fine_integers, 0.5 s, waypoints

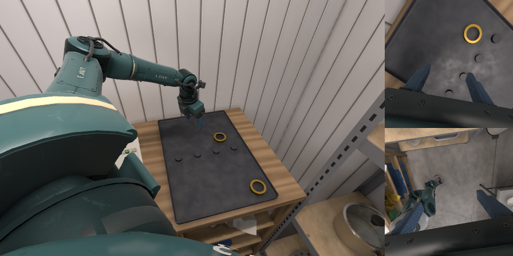R 113 -427 437, 0 0 -100, -34 -94 0, 110. L 473 516 137, 20 0 -98, -1 -100 -1, 74. Base. Head 50 42. Camera 83 64 633, 48 57 -67, 77 -64 0
11260,-42686,43744,30951,-5350,-14,11000,47337,51614,13720,-31208,184,-3172,7391,0,0,0,8721,7313

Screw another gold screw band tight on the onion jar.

11265,-42693,43698,30953,-5350,-26,11000,57169,46306,9608,-30243,-4975,-3860,7391,14,-8,0,8703,7313
